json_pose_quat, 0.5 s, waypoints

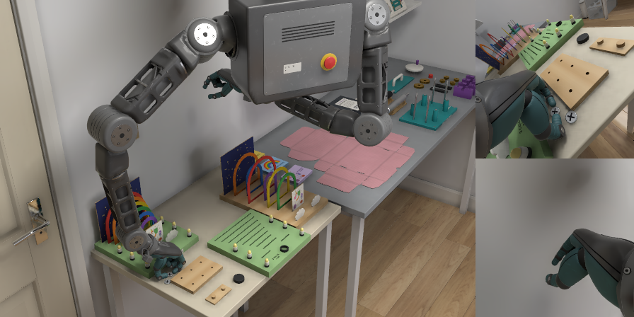R 378 131 403, 51 60 -61, 61 24 75, 11, tips 15 29 124, 15 65 126, 6 44 74, -10 40 66. L -10 399 -4, 0 -1 -100, -29 96 -1, 10, tips 17 -25 106, 19 -56 108, 6 -43 74, -10 -40 66. Base. Camera -1454 685 1244, 82 -29 -50, -35 -94 -3
{"right": {"position": [0.378, 0.131, 0.403], "rotation": [0.084, 0.439, 0.783, 0.433], "gripper": 0.011, "thumb": [0.015, 0.029, 0.124], "index": [0.015, 0.065, 0.126], "middle": [0.006, 0.044, 0.074], "ring": [-0.010, 0.040, 0.066]}, "left": {"position": [-0.010, 0.399, -0.004], "rotation": [0.001, 0.145, -0.989, 0.004], "gripper": 0.010, "thumb": [0.017, -0.025, 0.106], "index": [0.019, -0.056, 0.108], "middle": [0.006, -0.043, 0.074], "ring": [-0.010, -0.040, 0.066]}, "base": [0.000, 0.000, 0.000]}

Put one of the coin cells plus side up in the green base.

{"right": {"rotation": [0.086, 0.437, 0.784, 0.433], "gripper": 0.012, "ring": [-0.010, 0.041, 0.065]}, "left": {"position": [-0.010, 0.401, 0.001], "rotation": [0.001, 0.144, -0.990, 0.000], "gripper": 0.000, "thumb": [0.017, -0.030, 0.105], "index": [0.020, -0.053, 0.106], "middle": [0.006, -0.044, 0.070], "ring": [-0.010, -0.040, 0.061]}}
